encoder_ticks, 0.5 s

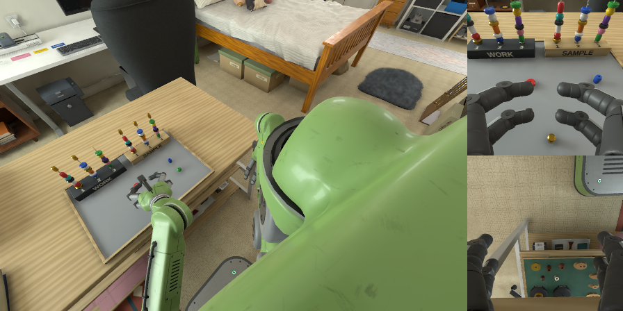R joints 51 -34 69 78 119 149 -21, 286 -450 -5, 0 0 -100, 1 100 0, 126, tips 18 -74 147, 18 74 147, -18 74 147, -18 -74 147. L joints -51 -21 44 91 114 83 -69, 506 -80 85, 87 -7 -50, -8 -100 -1, 25, tips 18 20 131, 18 -21 131, -18 -21 131, -18 21 130. Torso joints 631. Base. Camera 81 -56 669, 40 -44 -81, -74 -68 0
2625,1656,2834,2940,3400,3745,1806,126,18,-74,147,18,74,147,-18,74,147,-18,-74,147,1466,1808,2551,3079,3345,2988,1264,25,18,20,131,18,-21,131,-18,-21,131,-18,21,130,631,0,0,2048

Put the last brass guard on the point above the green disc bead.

2625,1656,2834,2941,3401,3744,1806,126,18,-74,147,18,74,147,-18,74,147,-18,-74,147,1431,1805,2515,3064,3325,2965,1336,25,18,20,131,18,-21,131,-18,-21,131,-18,21,130,631,0,0,2048
